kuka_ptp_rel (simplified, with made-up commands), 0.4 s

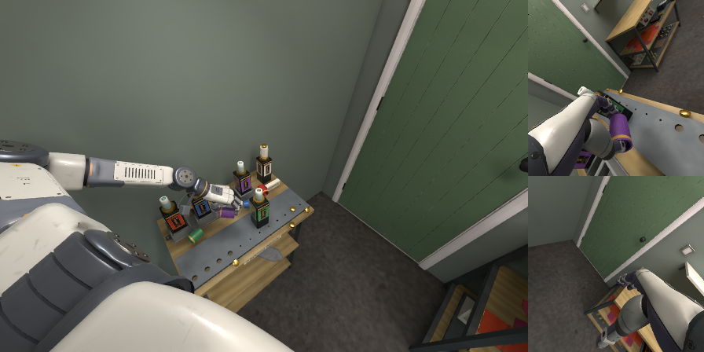R joints -1 142 -33 122 -32 7 163, 427 -456 392, 0 0 -100, 100 0 0, 96, tips 15 -12 123, 21 106 124, 4 106 125, -13 107 122, -28 104 102. L joints 10 90 -47 109 123 -23 -69, 404 381 169, 10 -3 -99, -60 79 -9, 36, tips 15 -24 123, 24 -75 126, 7 -76 125, -10 -42 56, -22 -41 51. Torso joints 849. Base. Head 32 44. Camera 120 43 765, 61 38 -69, 53 -85 0

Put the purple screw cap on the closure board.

R: PTP_REL {A1 0.10, A2 -0.03, A3 -0.04, A4 -0.02, A5 -0.01, A6 0.09, A7 -0.03}
L: PTP_REL {A1 -3.76, A2 -10.38, A3 -1.61, A4 -10.20, A5 9.34, A6 -2.32, A7 -18.36}
L: GRIP(22.0)
